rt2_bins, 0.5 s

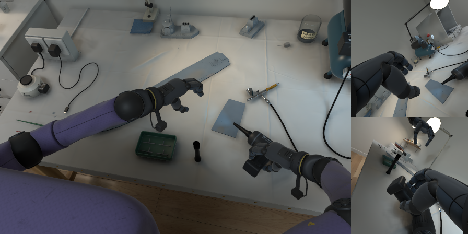R 495 -395 68, 12 41 -91, 53 75 41, 36, tips 17 15 106, 26 66 107, 7 66 107. L 577 -177 226, 31 -37 -87, -73 49 -47, 44, tips 16 -10 105, 26 -70 106, 7 -70 106. Camera 93 -313 896, 52 21 -83, 22 -97 -11

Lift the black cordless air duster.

0 144 117 153 165 186 133 190 128 128 128 128 128 128 128 128 128 128 128 128 128 128 128 118 128 128 128 128 128 128 128 128 128
